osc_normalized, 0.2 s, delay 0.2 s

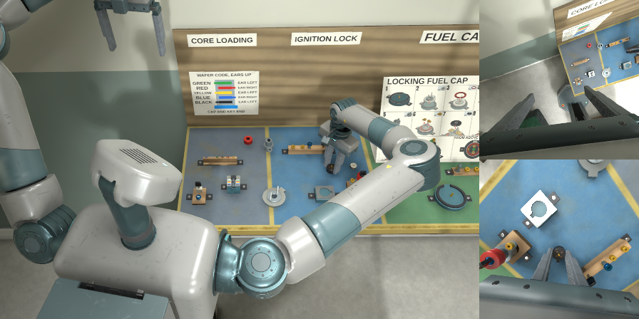R 649 -401 25, 0 0 -100, 64 77 0, 32. L 560 173 501, 0 0 -100, 0 -100 0, 128. Base. Camera -317 -287 1133, 64 14 -75, 19 -98 -2

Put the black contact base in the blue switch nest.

[-0.176, 0.030, 0.084, 0.009, -0.005, -0.250, 1.00, 0.000, 0.000, 0.000, 0.000, 0.000, 0.000, -1.00, 0.000, 0.000, 0.000]
